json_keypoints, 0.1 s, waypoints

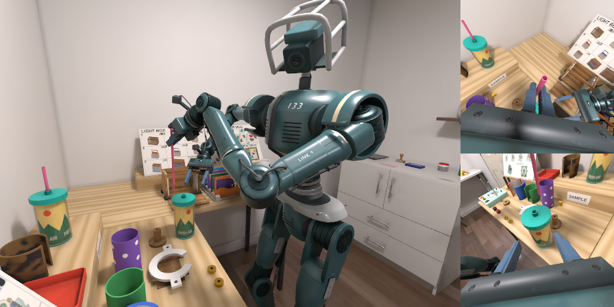R 337 -274 180, 54 65 -53, 76 -65 -1, 66. L 443 -193 376, 42 -66 -63, -84 -54 0, 7. Base. Camera 599 570 517, -44 -87 -23, -89 45 2
{"right": {"points": [272.1, -351.9, 243.5, 304.5, -245.9, 180.5, 370.3, -301.6, 179.6]}, "left": {"points": [393.2, -113.9, 451.7, 432.1, -199.8, 376.2, 454.7, -185.4, 376.3]}, "base": [0.0, 0.0, 0.000]}

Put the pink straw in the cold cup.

{"left": {"points": [364.2, -114.1, 436.2, 395.4, -203.1, 360.8, 419.2, -190.7, 360.8]}, "base": [-0.1, 0.0, 0.000]}
